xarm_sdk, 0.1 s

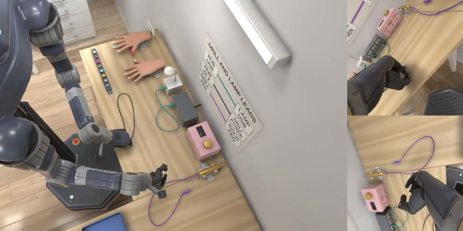R 487 -209 943, 58 70 -42, -2 -50 -87, 12, tips 18 28 107, 18 66 108, 6 43 74, -10 40 66, -21 39 60. L 294 -50 816, -4 8 -100, -100 -8 3, 0, tips 15 -37 124, 16 -59 126, 6 -44 71, -10 -40 63, -21 -39 57. Base. Camera 426 -469 2069, 9 41 -91, 100 -7 6
right.set_servo_cartesian([487.0, -208.9, 942.7, -115.7, -16.2, -32.3])
right.set_gripper_position(104)
right.move_thumb(17.8, 27.9, 106.7)
right.move_index(17.7, 65.8, 108.0)
right.move_middle(6.4, 43.4, 74.3)
right.move_ring(-9.8, 40.2, 66.3)
right.move_little(-21.2, 39.0, 59.7)
left.set_servo_cartesian([294.4, -50.1, 816.3, 178.2, 5.0, -85.6])
left.set_gripper_position(0)
left.move_thumb(15.1, -37.4, 124.2)
left.move_index(15.6, -58.8, 125.7)
left.move_middle(6.4, -43.9, 71.2)
left.move_ring(-9.8, -40.1, 63.3)
left.move_little(-21.4, -39.3, 57.1)
base.move(0.0, 0.0, 0.0)

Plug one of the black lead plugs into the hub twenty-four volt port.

right.set_servo_cartesian([486.9, -209.0, 942.9, -115.7, -16.2, -32.3])
right.set_gripper_position(103)
right.move_thumb(17.9, 27.8, 106.7)
right.move_index(17.7, 65.9, 108.0)
right.move_middle(6.3, 43.4, 74.5)
right.move_ring(-9.8, 40.2, 66.4)
right.move_little(-21.2, 39.1, 59.6)
left.set_servo_cartesian([294.1, -50.1, 835.3, 177.7, 4.8, -85.4])
left.set_gripper_position(1)
left.move_thumb(15.3, -44.2, 122.5)
left.move_index(16.5, -50.7, 123.3)
left.move_middle(6.4, -43.9, 69.0)
left.move_ring(-9.8, -40.2, 61.0)
left.move_little(-20.4, -40.3, 55.1)
